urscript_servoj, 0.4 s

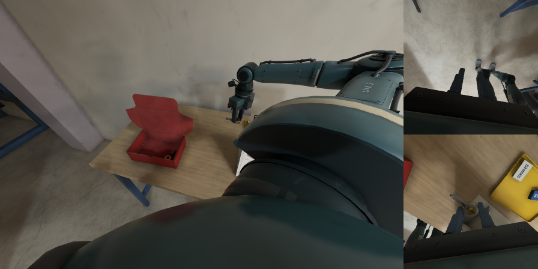R joints 61 101 -74 107 91 -77 14, 308 -529 199, 0 -1 -100, -14 -99 1, 34. L joints 94 83 -108 128 81 -78 46, 325 337 173, 0 -1 -100, 0 -100 1, 29. Torso joints 473. Base. Head -46 46. Camera 85 -58 602, 48 -50 -72, -72 -69 0
servoj([1.0701, 1.7704, -1.2847, 1.8605, 1.5935, -1.3473, 0.2413]) # right
rq_move(177) # right
servoj([1.6380, 1.4514, -1.8924, 2.2365, 1.4207, -1.3606, 0.7981]) # left
rq_move(189) # left
set_torso([0.473])
set_base([0.000, 0.000, 0.0000])
set_head([-0.8039, 0.8031])

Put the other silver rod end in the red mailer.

servoj([1.1014, 1.4966, -1.2416, 1.9813, 1.4774, -1.4669, 0.6913]) # right
rq_move(189) # right
servoj([1.6332, 1.4505, -1.8924, 2.2355, 1.4197, -1.3584, 0.7980]) # left
set_torso([0.474])
set_head([-0.8025, 0.8031])
